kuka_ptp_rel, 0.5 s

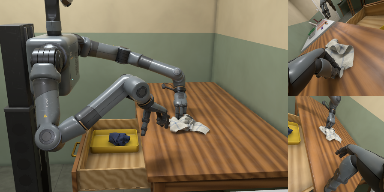R joints 1 31 2 131 50 -88 -14, 480 -247 919, 2 1 -100, 76 65 2, 96, tips 17 -13 122, 29 106 123, 6 107 124, -13 41 67. L joints 66 42 -71 59 120 -61 -75, 646 146 817, 0 -2 -100, -1 100 -2, 0, tips 16 -43 124, 24 -50 125, 6 -45 123, -14 -43 56. Torso joints 647. Base. Camera 382 -1313 1376, 5 96 -29, 100 -5 1

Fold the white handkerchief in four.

R: PTP_REL {A1 -0.08, A2 -0.01, A3 0.03, A4 0.11, A5 -0.01, A6 -0.01, A7 0.01}
L: PTP_REL {A1 1.60, A2 3.66, A3 0.85, A4 5.28, A5 -0.29, A6 -1.09, A7 3.71}
